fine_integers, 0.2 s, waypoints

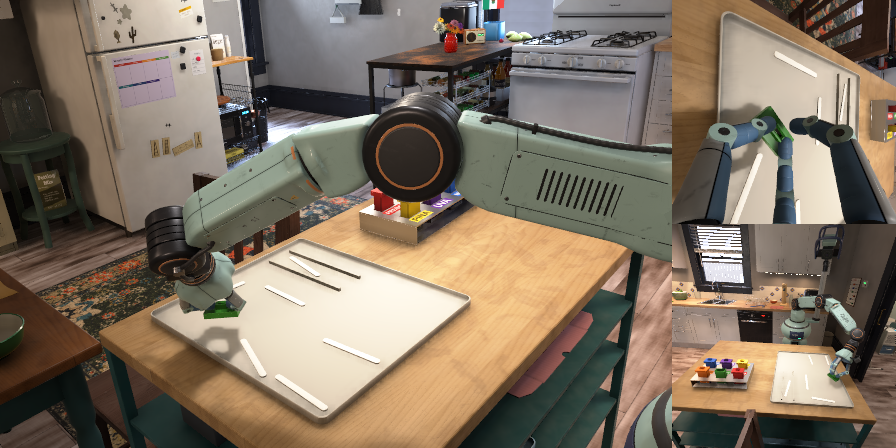R 714 172 74, 44 -50 -75, -42 -85 32, 19, tips 0 -19 146, 14 8 145, -15 10 146. Base. Camera -32 651 574, 63 -66 -40, -74 -67 -6
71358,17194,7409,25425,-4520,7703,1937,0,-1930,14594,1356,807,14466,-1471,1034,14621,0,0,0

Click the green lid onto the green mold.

71363,17084,7392,25438,-4524,7703,444,0,-1735,14506,1339,811,14469,-1231,713,14468,11,-2386,17
